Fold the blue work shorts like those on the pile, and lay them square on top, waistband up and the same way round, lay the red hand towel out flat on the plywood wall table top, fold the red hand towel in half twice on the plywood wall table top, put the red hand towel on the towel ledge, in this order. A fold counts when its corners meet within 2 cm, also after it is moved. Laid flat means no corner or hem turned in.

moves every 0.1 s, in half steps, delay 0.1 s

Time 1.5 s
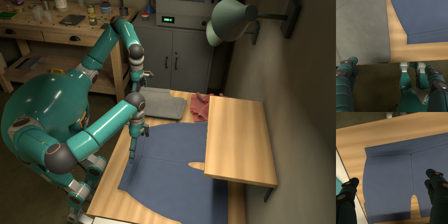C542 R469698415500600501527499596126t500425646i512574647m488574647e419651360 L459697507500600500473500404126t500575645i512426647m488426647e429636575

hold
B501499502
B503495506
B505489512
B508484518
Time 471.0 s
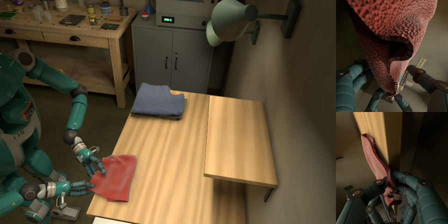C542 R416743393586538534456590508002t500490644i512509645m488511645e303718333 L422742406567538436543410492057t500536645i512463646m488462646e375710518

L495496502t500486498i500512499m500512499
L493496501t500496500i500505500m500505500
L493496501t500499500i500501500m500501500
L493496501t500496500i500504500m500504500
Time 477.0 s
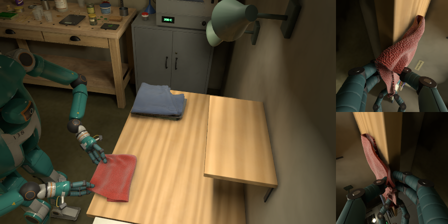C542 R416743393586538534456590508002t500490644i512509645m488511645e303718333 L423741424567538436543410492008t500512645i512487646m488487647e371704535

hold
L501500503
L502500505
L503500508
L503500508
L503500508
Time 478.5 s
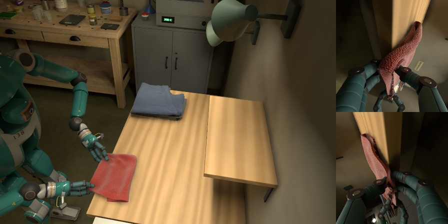C542 R416743393586538534456590508002t500490644i512509645m488511645e303718333 L424741428567538436543410492008t500512645i512487646m488487647e371702538

L502500510t500499500
L504500511
L504500511
L503500508
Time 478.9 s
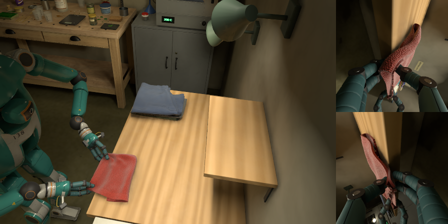C542 R416743393586538535456590508002t500490644i512509645m488511645e303718333 L424741429567538436543410492009t500513646i512487647m488487647e370701539

hold
L502500505
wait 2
L503498504t500499499i500500499m500500499
Lt500502500i500498500m500498500
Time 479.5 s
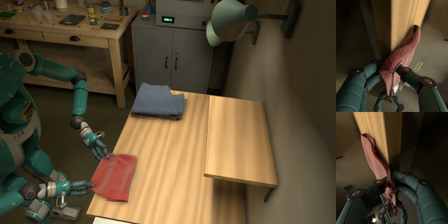C542 R416743393586538535456590508002t500490644i512509645m488511645e303718333 L425741430567538436543410492010t500514646i512487647m488487647e370701540

L501496503t500507500i500494500m500494500
L501494503t500504500i500497500m500497500
L502494501t500508499i500493499m500492499
L501496498t500506499i500495500m500495500
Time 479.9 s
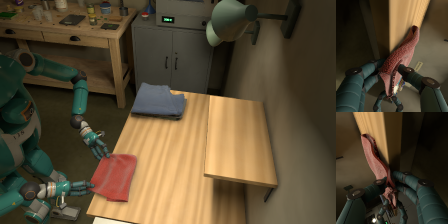C542 R416743393586539534456590508002t500490644i512509645m488510645e303718333 L425740431567538436543410492020t500519646i512482647m488483647e370700540

Lt500504500i500496500m500496500
L498498499t500501500i500499500
hold
L500500500
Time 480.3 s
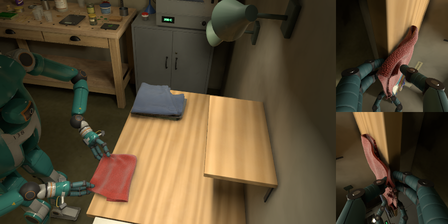C542 R416743393586538534456590508002t500490644i512509645m488510645e303718333 L425740430567538436543410492029t500524646i512478647m488478647e371700540

Lt500499500m500501500
L501500498t500496499i500503499m500503499
L501502494t500492497i500506498m500507498
L502502492t500486495i500511497m500511496
L501502489t500481492i500515495m500515495
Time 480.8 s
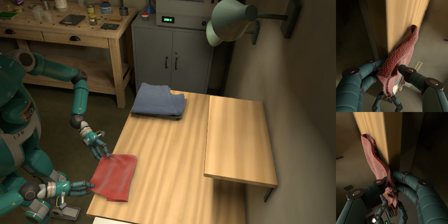C542 R416743393586538534456590508002t500490644i512509645m488510645e303718333 L425740429567538436543410492018t500518643i512482645m488483645e371701539

L499504493t500477489i500519493m500518493
L499506497t500477489i500520492m500518493
Lt500477488i500520492m500517493
L498504499t500477488i500520492
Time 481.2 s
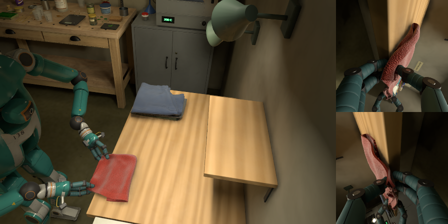C542 R416743393586538534456590508002t500490644i512509645m488510645e303718333 L425740428567538436543410492011t500514643i512484645m488489644e371701538

Lt500480490m500514494
Lt500484493i500514495m500511496
Lt500490496i500509497m500506498
Lt500495499i500505499m500503500
Lt500498500i500503500m500501501
Lt500499500m500500501
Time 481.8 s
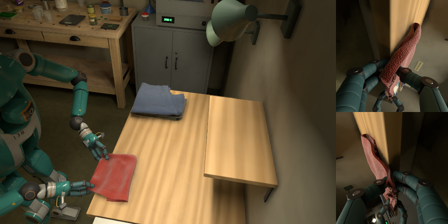C542 R416743393586538534456590508002t500490644i512509645m488510645e303718333 L425741428567538436543410492005t500511643i512488645m488490644e371702538

Lt500499500i500502500
L502502501t500500501i500501500
L503500504m500499500
L504500506t500501501i500500501
L505500509501498498500
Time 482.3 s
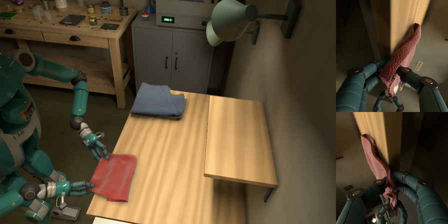C542 R416743393586538534456590508002t500490644i512509645m488510645e303718333 L425741429567538436543410492007t500512644i512487645m488489646e371701538

L505500509i500501500m500501500
L505500509i500502500
L504500506500500500500
L505500504i500501500m500500501
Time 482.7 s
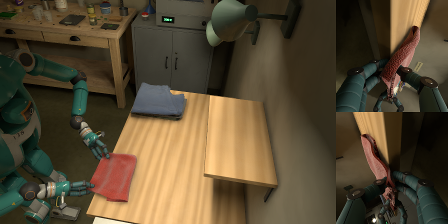C542 R416743393586538535456590508002t500490644i512509645m488510645e303718333 L425741430568538437543410492009t500513645i512487646m488488646e370701539

Lt500501500
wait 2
L502500501t500493498i500506498m500505498
L500500500t500483493i500513495m500513494
Lt500475486i500521490m500520490
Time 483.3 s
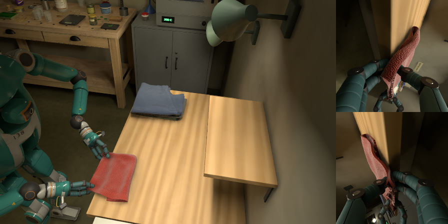C542 R416743393586538534456590508002t500490644i512509645m488510645e303718333 L425741431568538437543410492009t500513645i512487646m488489647e370701540

Lt500474484i500523489m500521489
Lt500475485m500520490
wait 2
R500492500499500502500 L500492500499500502500
R498484499500498504500 L497484501500500504500
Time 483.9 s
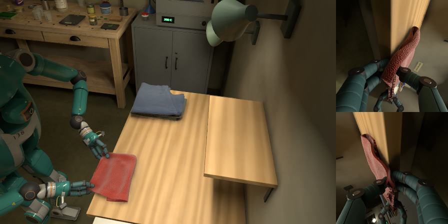C542 R416742393585539534456589508002t500490644i512509645m488510645e304718332 L425740431567538437543410492003t500510644i512488646m488492645e370701540

R496478500502500505500 L497478501501500507500t500477487i500520491m500517492
R496472500501500507500 L495474502503500508500t500482491i500516493m500513494
R500464500502500510500e520486481 L499466502504500511500t500488495i500511496m500508497
R503458499503500512500e529484481 L502460501502500514500t500490495i500510496m500507497
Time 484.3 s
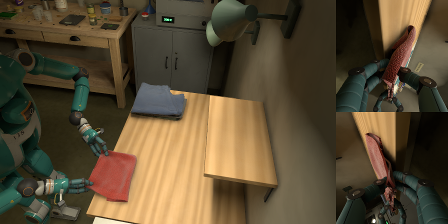C542 R415737393583543535452587509002t500490644i512509645m488510645e306716329 L424735431565542437548413491004t500510644i512488646m488491645e373697541

R503456499504500515500i500480490 L503456499501500516500m500508497
R505454498503500517500 L503454499503500517500t500489495
R505450498503500517500 L505452498503500517500
R505450498505500518500 L505452498502500519500
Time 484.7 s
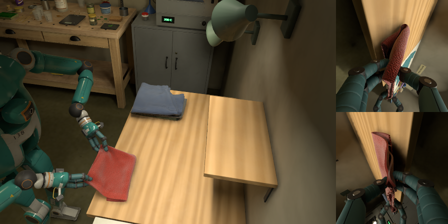C542 R416728393578551536442581511002t500490643i512509645m488510645e314712324 L424726431560551438558419489004t500511644i512488646m488491646e381687542

R505452498505500518500 L504454500504500520500
R504452500503500517500e548472487 L504452500505500518500
R505452498503500517500e548472492 L504452500503500517500
R504452500503500517500e548470492 L503452499502500519500
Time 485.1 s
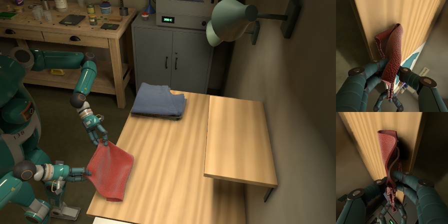C542 R417717393570560538432572513002t500491643i512509645m488510646e324705320 L425716431552561440569428487004t500510644i512488646m488490646e389674541

R502452501503500517500e545468493 L502454501503500517500
R500452500504500515500e541468493 L500454500502500514500
R500452500503500512500e538470494 L498452499502500514500
R498452499503500512500 L498452499502500514500
